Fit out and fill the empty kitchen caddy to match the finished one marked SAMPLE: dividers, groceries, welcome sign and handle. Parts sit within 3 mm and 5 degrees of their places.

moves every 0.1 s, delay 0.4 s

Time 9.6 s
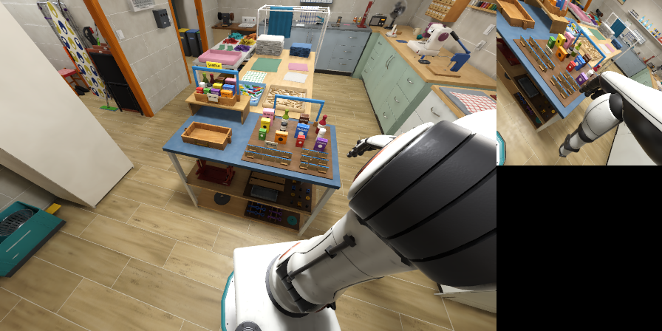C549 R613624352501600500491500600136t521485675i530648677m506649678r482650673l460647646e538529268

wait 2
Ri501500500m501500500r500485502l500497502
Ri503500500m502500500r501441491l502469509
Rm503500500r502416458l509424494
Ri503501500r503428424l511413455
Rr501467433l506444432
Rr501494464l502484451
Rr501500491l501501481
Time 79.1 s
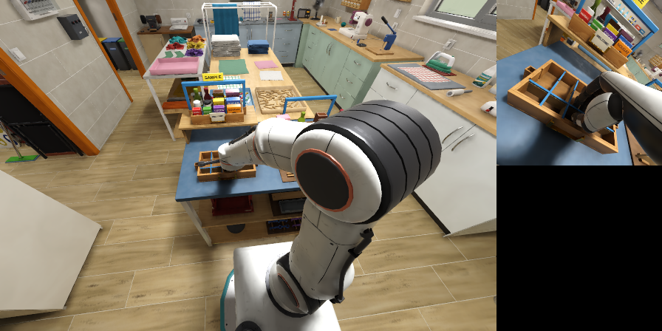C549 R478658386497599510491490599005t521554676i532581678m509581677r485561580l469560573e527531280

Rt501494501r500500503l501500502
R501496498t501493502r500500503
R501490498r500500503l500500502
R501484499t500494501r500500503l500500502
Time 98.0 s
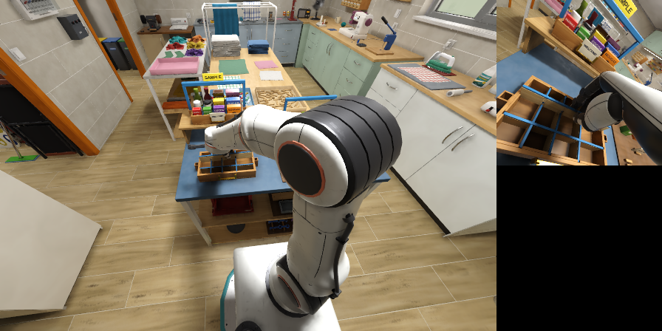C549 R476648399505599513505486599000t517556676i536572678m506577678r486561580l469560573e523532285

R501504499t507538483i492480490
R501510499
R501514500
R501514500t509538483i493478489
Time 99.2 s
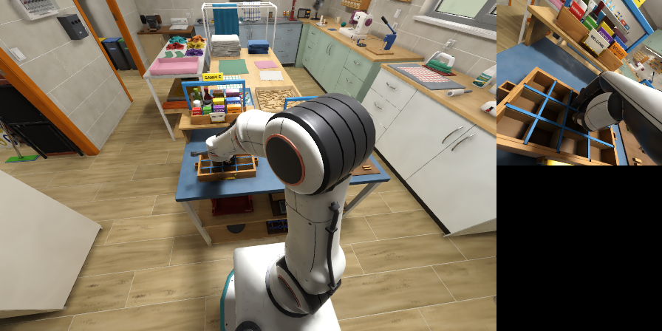C549 R476658399505599513505486599000t518556676i536572678m510577678r486561580l469560573e520534290

Rt500499500i500501500m500501500
Rt500499500i501501500m501501500
Rt501499499i500502499m500502499
Rt501498499i500502499m500502499
Rt502494500i501510500m499506499r500497504l501497503
Rt503495500i499508500m499505500r500496505l500498504
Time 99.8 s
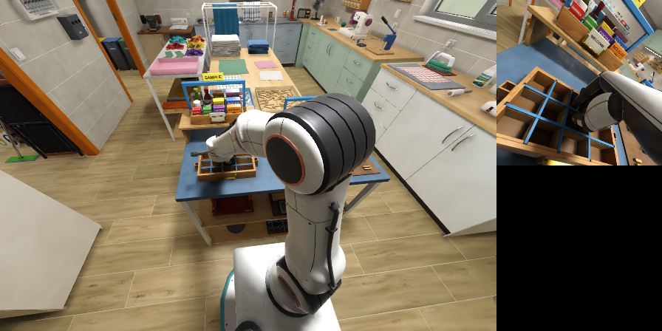C549 R476658399505599513504486599002t517553677i536574678m510578679r486561580l469560573e520534289

Rt503498501i498506501r500497509l501497508
Rm499500500r500499506l500499505
hold
Rr500500503l501500502
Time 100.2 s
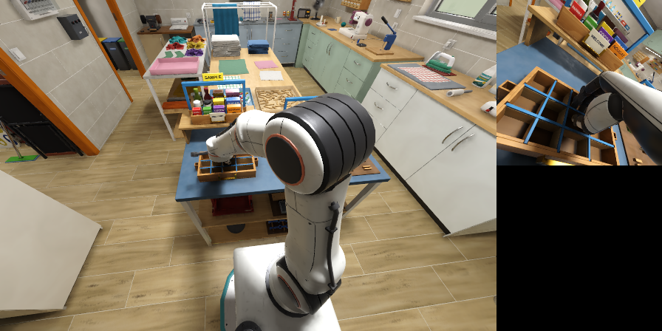C549 R476658399505599513504486599011t519549676i536580677m510582677r486559582l469558574e520534289

R500495500t500501500r500500503l501500502
R500488500r500500503l501500502
R501483499r500500503l500500502
R501482499l500500502
R501485499
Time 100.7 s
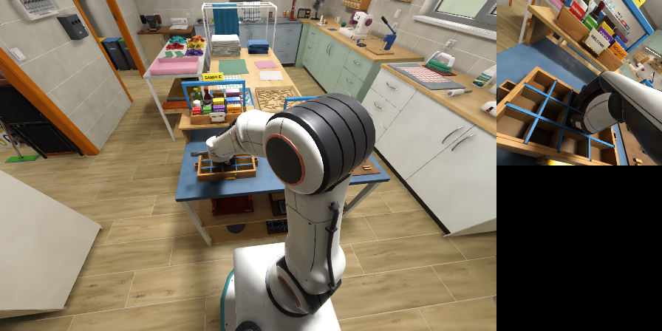C549 R476658399505599513504486599014t521549677i534584678m509584678r486557589l469556580e520534289

Rl501499501
hold
R501499500
hold
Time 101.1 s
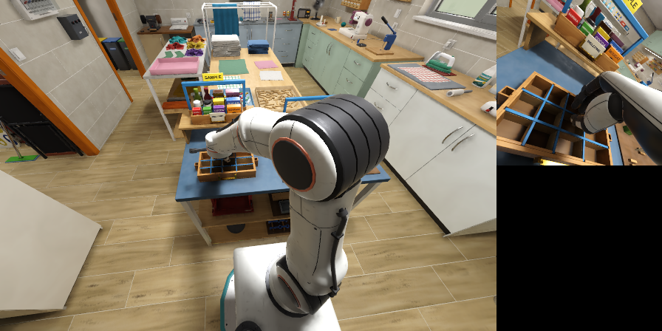C549 R476652399505599514504486599013t521549677i534584678m509584678r486557593l469556583e522532286

hold
R510494502t500494500i500505500m500505500
R520488506499500500500t500489500i500511500m500511500
R533485510
R543487513498499501500
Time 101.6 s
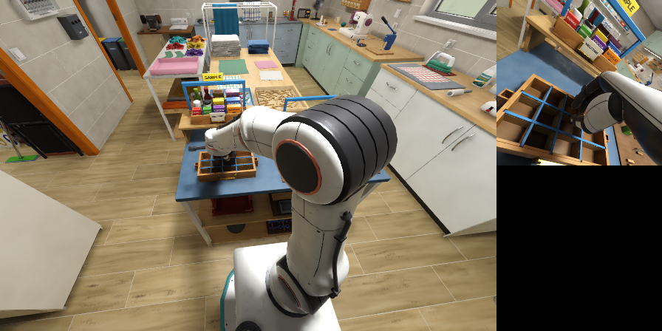C549 R476650399505599513504486599013t521549677i534584678m509584678r486557594l470555584e522532286

R549489514
R551489516498500501500t500499500
R551490515498500501500
R551491515498499501500
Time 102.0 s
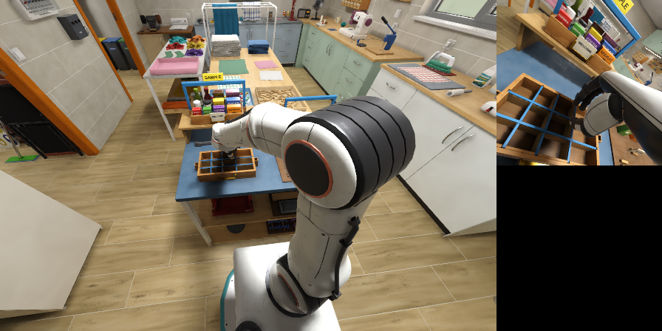C549 R484646401505599513504487599031t521540677i534593678m509593677r486557594l470555584e526531283

R550491515498499500500
R551491516498499500500
R550492515498499501500
R551493515498499501500
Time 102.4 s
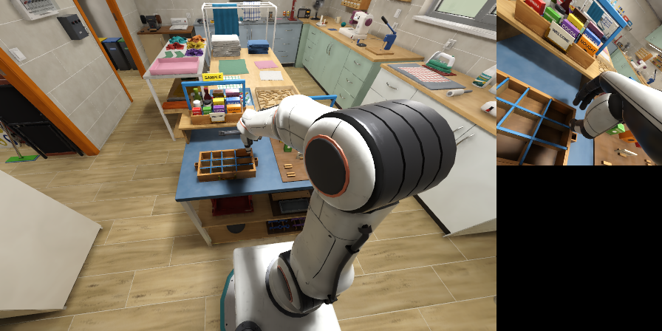C549 R505642408503600509503491600035t521538677i534595678m509595678r486557594l470555584e531531282

R552494516498499500500
R552496516498499500500
R549498515
R544501513499500500500
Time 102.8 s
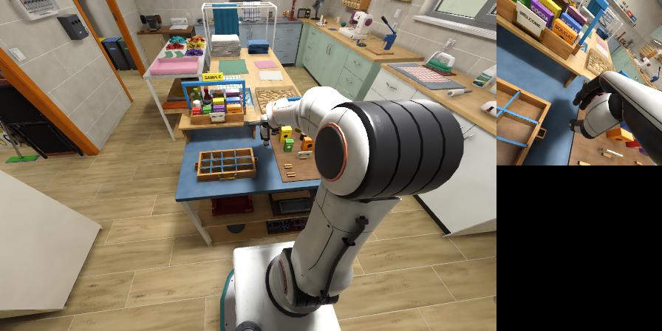C549 R527639414501600506502494600035t521538677i534595678m509595678r486557594l470555584e534531285

R532506509
R520509505
R509507501
R503502500
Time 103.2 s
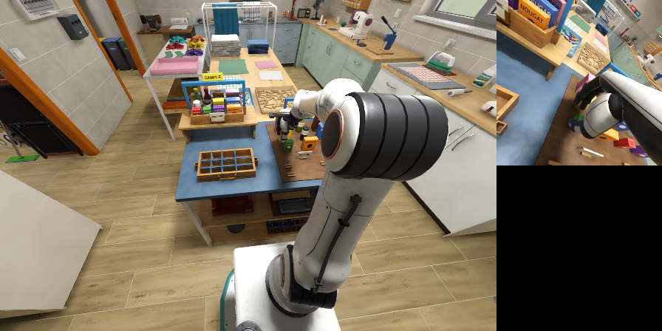C549 R549637420499600502500498600035t521538677i534595678m509595678r486557594l470555584e539533292

hold
hold
hold
hold
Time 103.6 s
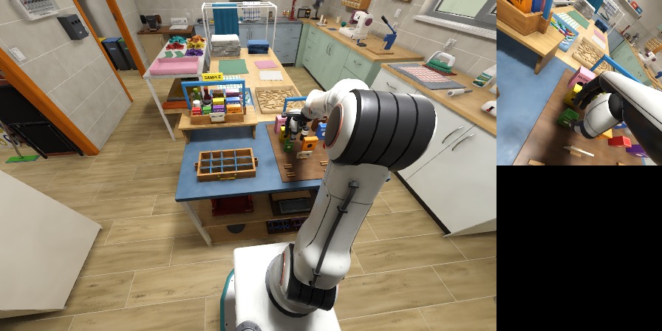C549 R559640423499600501500499600035t521538677i534595678m509595678r486557594l470555584e542535297

hold
R499498498
hold
R499499499
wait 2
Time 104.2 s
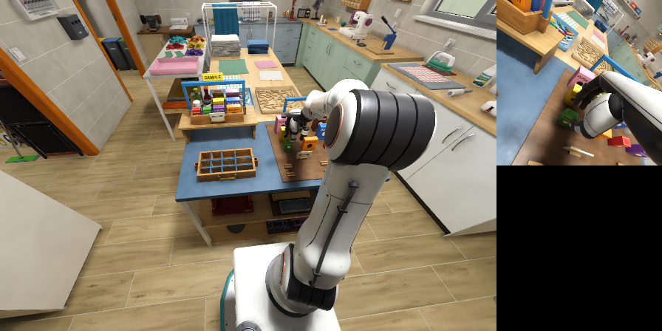C549 R559641423500600502500498600035t521538677i534595678m509595678r486557594l470555584e542535297

R501504499500499500500
R502510500
R501514500500499500500
R500515499
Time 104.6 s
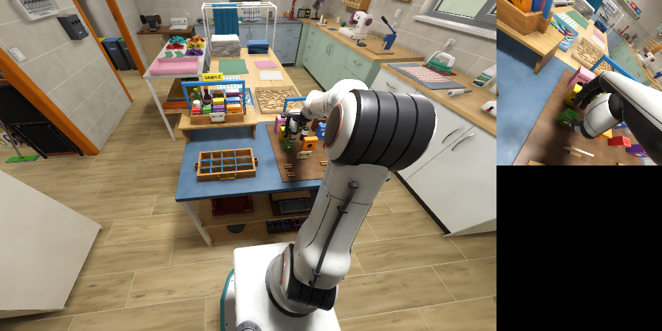C549 R559640423500600502500498600035t521538677i534595678m509595678r486557594l470555584e542535297

R500513499
R500510499501499500500
R501505499
hold
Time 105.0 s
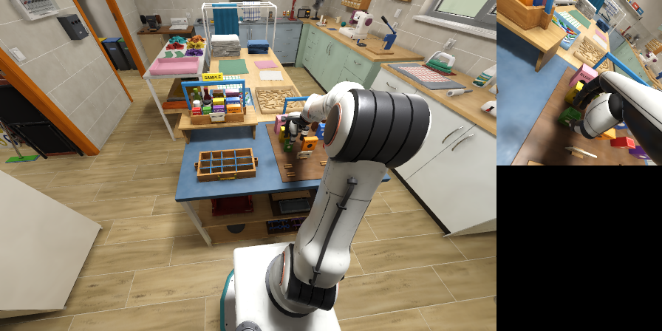C549 R559645424500600501499499600035t521538677i534595678m509595678r486557594l470555584e543536299

hold
hold
Rt500506500i500494500m500496500
hold
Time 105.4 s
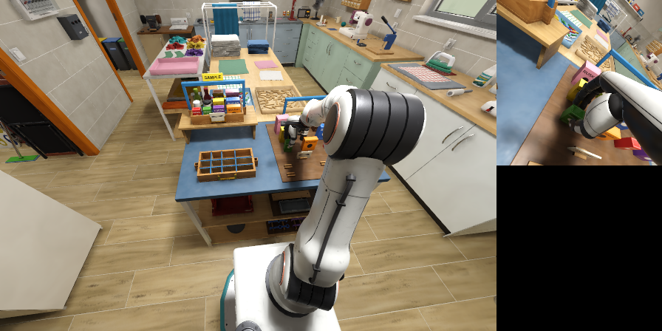C549 R559649424500600502498498600035t521538677i534595678m509595678r486557594l470555584e543537301

Ri500494500m500496500
Rt500501500m500496500
Ri499499500m500496501
Rm500495500
Rt501509498i499495499m500499499r500500499l500500499
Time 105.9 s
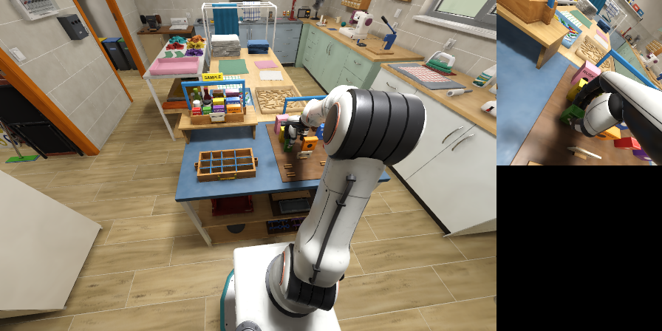C549 R559649424500600502498498600027t521543677i534590678m509591678r486557594l470555584e543537301

Rt502517496i499491498m500496497r500500496l500501497
Rt502523493i499489497m500493496l501501496
Rr500500496l501501496
R498494498i498488496m499490496r500500496l501501496
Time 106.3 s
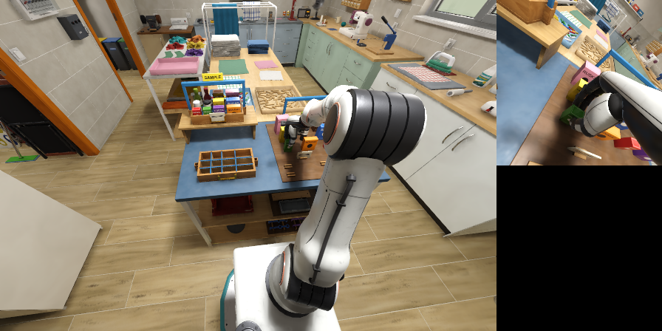C549 R559649424500600502498498600026t521542677i533589679m509588679r486557594l470555584e543537301

R494484496t502520494r500500496
R484477492r500501496l500501497
R471477485t503520494r500501496l500501497
R460480480499499500500
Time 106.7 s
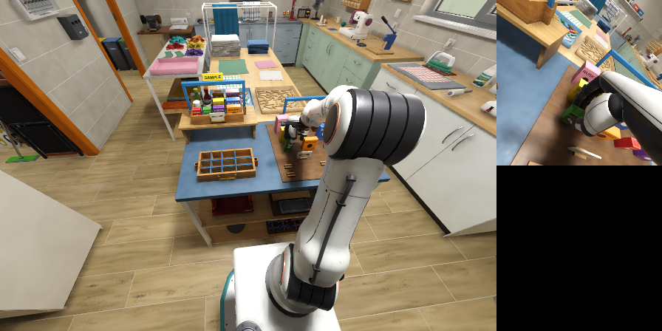C549 R559649424500600502498498600022t521545676i534589679m509589678r486557589l470556580e543537301

R455484478r499501496l500501497
R452488477500499500500
R451490476500498500500
R451491475r500502498l500501498
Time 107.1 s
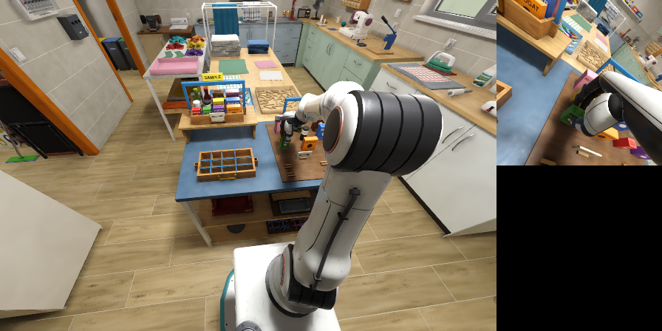C549 R550640419500600503498497600022t521545676i534588678m508589678r486558584l470558576e540534294

R452492476
R452493477499498501500
R451494477
R451494476
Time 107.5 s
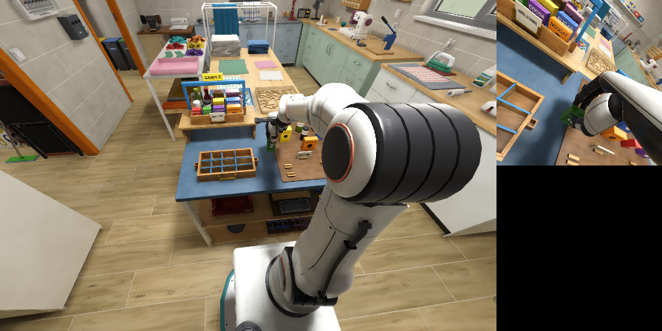C549 R529635410501600503496497600022t521545676i534588678m508589678r486558581l469559573e535531282

R451493476499498501500
R451493475
R451495475
R450495476499499501500
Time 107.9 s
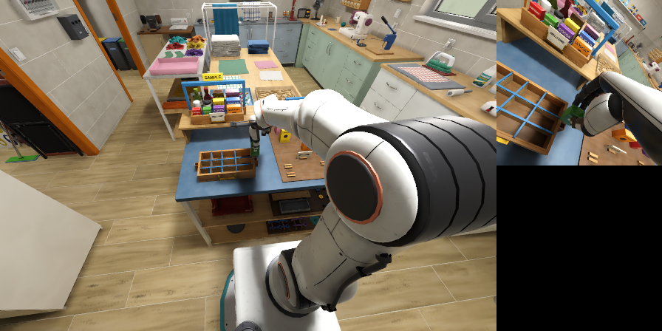C549 R508633400500600503495497600022t521545676i534588678m508589678r486560580l469560572e533529273

R451497477499498501500
R453500477
R458503479
R468507484499499501500
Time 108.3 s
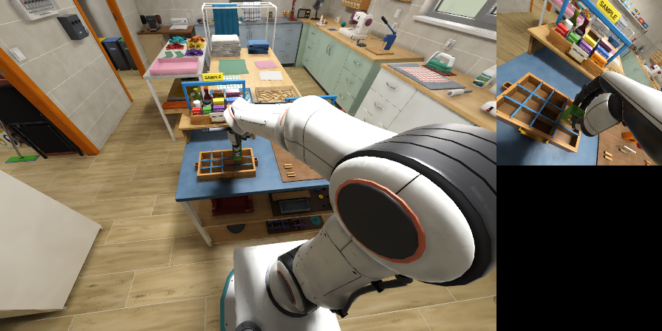C549 R486630390500600503493497600022t521545676i534588678m508589678r486560580l469560572e534529269

R480512490
R491512495
R498506498
hold
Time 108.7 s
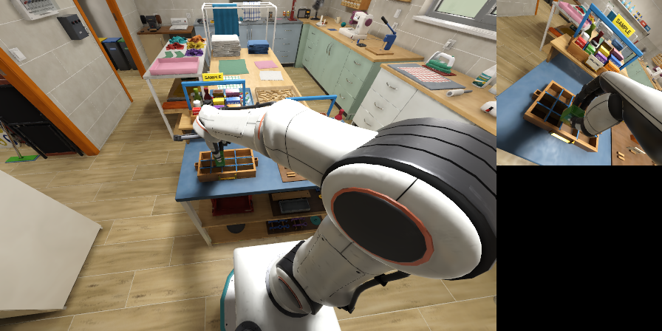C549 R466631382500600503492497600022t521545676i534588678m508589678r486560580l469560572e532529270

hold
hold
hold
R502499500
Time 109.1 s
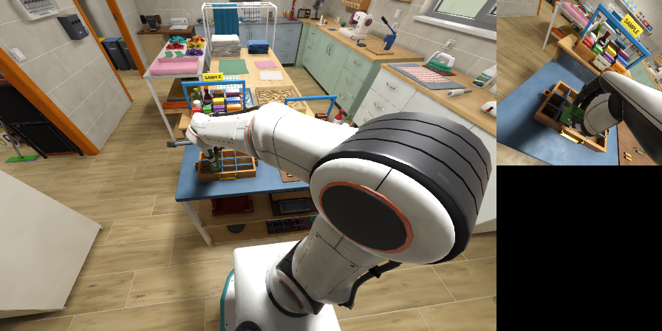C549 R462635380500600502491498600022t521545676i534588678m508589678r486560580l469560572e530529272

R503499501
hold
hold
hold
R500505500500501500500
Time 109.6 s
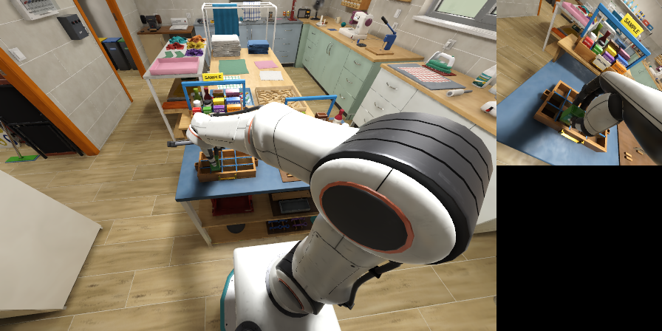C549 R462635380499600502491498600022t521545676i534588678m508589678r486560580l469560572e530529272

R499511500500503500500
R499516500
R500516500
R501517500501500500500
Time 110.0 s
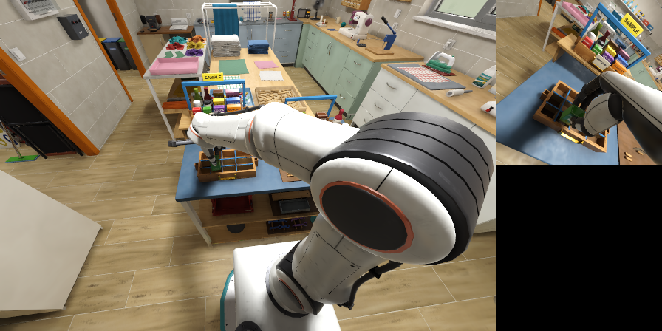C549 R463635380499600502491498600022t521545676i534588678m508589678r486560580l469560572e530529272

R501517500
R501515499
R501513499
R501509499
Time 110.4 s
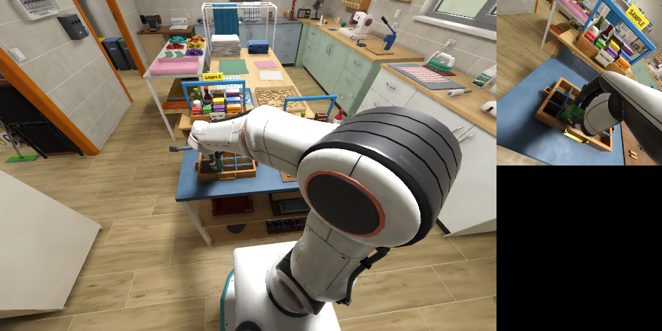C549 R462642380500600502494498600022t521545676i534588678m508589678r486560580l469560572e528530275

R501504499
R501501499
hold
hold
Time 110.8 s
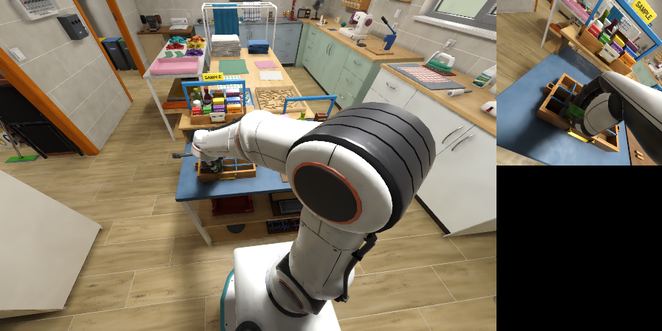C549 R462649380500600502494498600022t521545676i534588678m508589678r486560580l469560572e525530278

Rt502510497i499494498m500495498
Rt500499500i500499500m500499500
Ri500501500m500501500
Rt500499500i500502500m500502500
Rt500499500i500503500m500503500
Rt500498500i500503500m500503500
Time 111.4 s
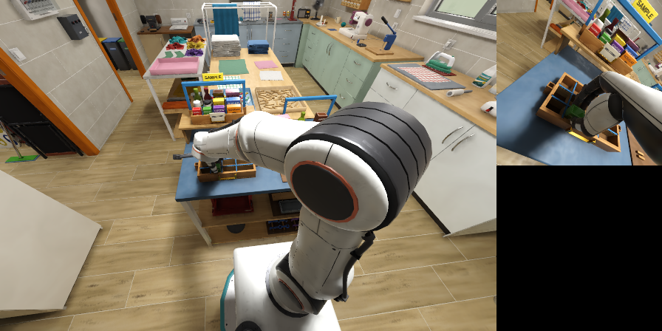C549 R462649380500600502494498600023t521544676i534588678m508589678r486560580l469560572e525531279

Rt500497500i500503500m500503500
R501499500t501498500m500501500r500499502l501498503
Rr500499505l500498505
Rr500499505l501497509
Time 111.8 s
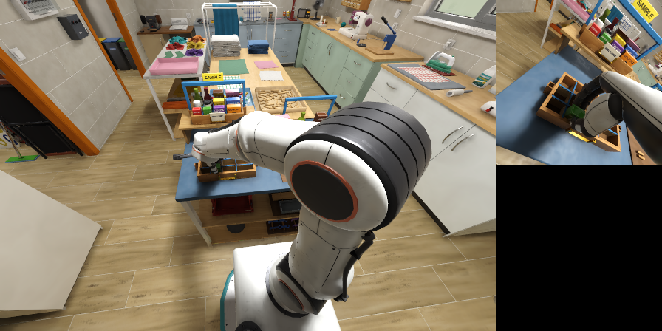C549 R462649380500600502494498600028t520542677i534591678m509591678r486560580l469560572e525531279

Rr500498509
Rl500500504
R501495499r500499506l500500502
R501488499l500500502
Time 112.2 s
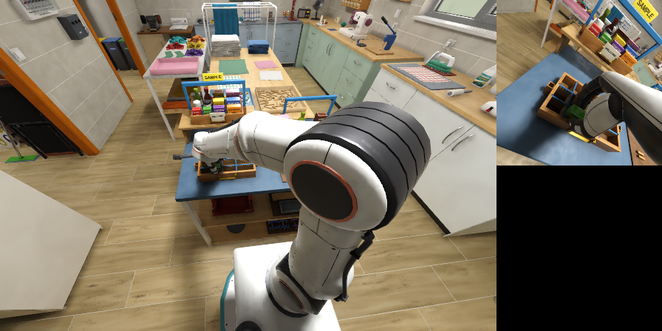C549 R462650380500600502494498600032t521540677i534593678m509593678r486559583l469558576e525531279

R501483500r500500503l501499503
R501482500
R501486500
R501493499
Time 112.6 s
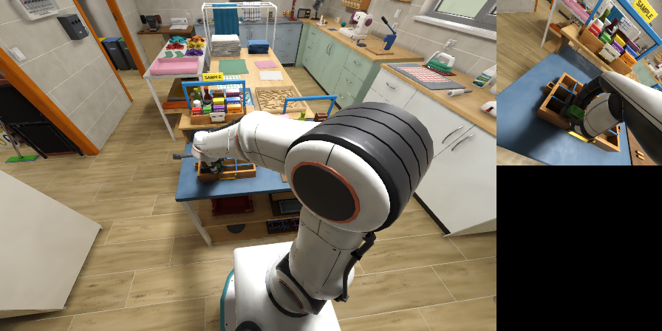C549 R462648380500600502494498600032t521540677i534593678m509593678r486557591l469556582e525530278

hold
hold
hold
R510495504t500498500i500501500m500502500
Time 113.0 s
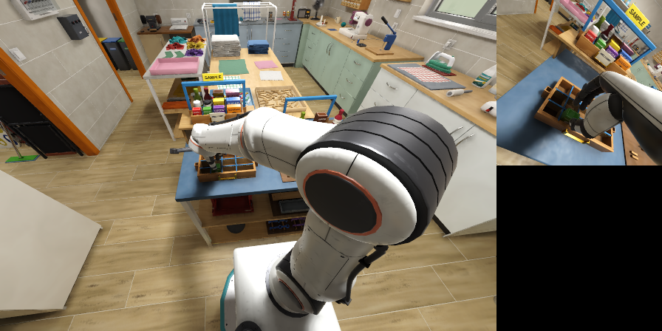C549 R462642380500600503494497600032t521540677i534593678m509593678r486557594l470556584e527530276

R521491508
R535490512
R543493515
R549494518500500500500
R551494519
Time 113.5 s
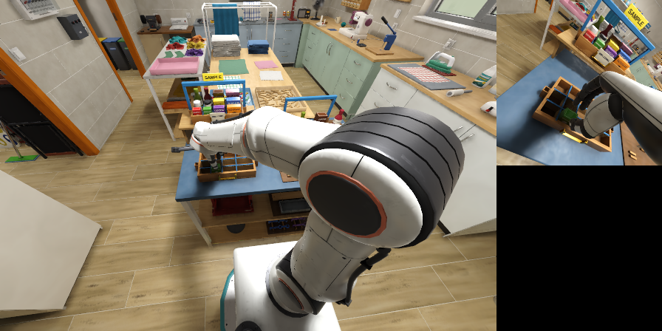C549 R465641382500600503493497600034t521539677i534594678m509594678r486557594l470556584e528530275

R552495519500500500500
R551497519
R552497519500499499500
R552496519
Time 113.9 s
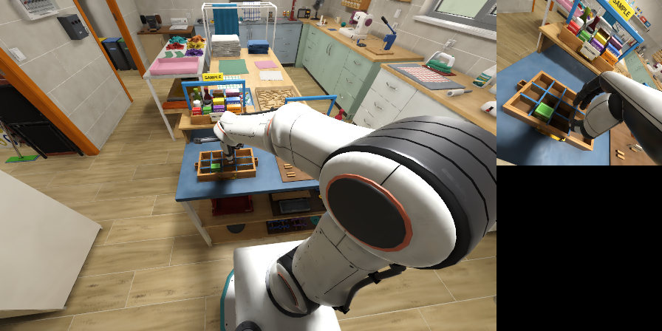C549 R483638388499600502493498600035t521538677i534594678m509595678r486557594l470556584e532529271

R552496519
R551497519501500499500
R551497519
R550497518
